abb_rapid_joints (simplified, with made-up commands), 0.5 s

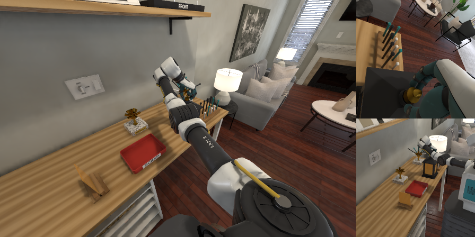R joints 76 17 33 -34 -109 84, 563 -508 258, 0 0 -100, -38 -92 0, 32, tips 15 23 124, 24 70 125, 6 70 126, -10 40 66, -22 39 60. Torso joints 410. Base. Head -37 38. Camera 66 -57 625, 62 -47 -62, -61 -80 0
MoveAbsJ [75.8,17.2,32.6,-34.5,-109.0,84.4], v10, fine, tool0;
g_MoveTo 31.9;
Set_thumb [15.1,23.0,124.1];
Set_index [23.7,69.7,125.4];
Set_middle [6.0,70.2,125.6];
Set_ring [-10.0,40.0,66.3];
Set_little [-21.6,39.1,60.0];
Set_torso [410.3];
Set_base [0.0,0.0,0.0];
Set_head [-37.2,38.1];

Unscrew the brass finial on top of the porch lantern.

g_MoveTo 8.6;
Set_thumb [16.1,41.9,120.3];
Set_index [22.8,58.6,123.6];
Set_middle [6.0,58.2,122.4];
Set_ring [-9.9,40.1,63.3];
Set_little [-20.9,39.2,57.2];
Set_base [-0.1,-0.1,0.0];
